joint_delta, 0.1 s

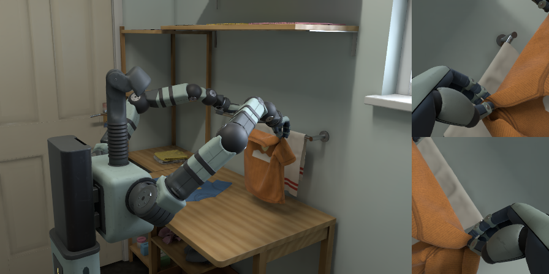R joints 141 28 59 75 41 -13 -51, 652 -139 351, 39 13 -91, 85 33 41, 0, tips 13 37 102, 19 48 105, 4 46 104, -10 43 102. L joints 142 17 57 71 38 -14 -42, 652 58 356, 38 -15 -91, -84 35 -41, 0, tips 14 -36 103, 18 -49 105, 4 -48 105, -10 -43 102. Torso joints 566. Base. Camera -437 -1176 726, 56 79 -25, 82 -58 1

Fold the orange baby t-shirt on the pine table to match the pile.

Rt501513494i498489496m499498499r500500500 L500499500498500499500500t501486494i499511496m500505498r500500500
